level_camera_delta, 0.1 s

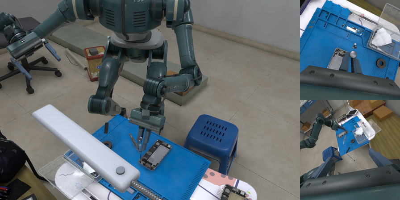R -378 441 753, 67 60 -43, -67 24 -70, 110. L -19 625 545, -20 87 -45, -91 1 42, 9. Camera 1196, 1 61 79, 100 -2 0

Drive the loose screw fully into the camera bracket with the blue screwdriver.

R500500500 L497500501500446500491
